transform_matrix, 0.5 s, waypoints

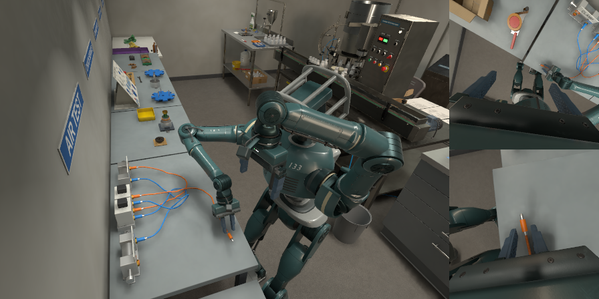R 315 -51 39, 9 41 -91, 98 -19 1, 28. L 393 140 501, 0 0 -100, 0 -100 0, 110. Base. Camera 777 482 952, -50 -64 -58, -81 59 5
right matrix: 0.173 0.981 0.090 0.315 0.889 -0.195 0.414 -0.051 0.423 0.008 -0.906 0.039; gripper: 0.028
left matrix: 1.000 0.001 0.001 0.393 0.001 -1.000 0.000 0.140 0.001 0.000 -1.000 0.501; gripper: 0.110
base: 0.000 0.000 0.000

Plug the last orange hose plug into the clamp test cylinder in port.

right matrix: 0.169 0.982 0.082 0.316 0.889 -0.187 0.418 -0.042 0.426 0.002 -0.905 0.014
left matrix: 1.000 0.001 0.001 0.393 0.001 -1.000 0.000 0.139 0.001 0.000 -1.000 0.501
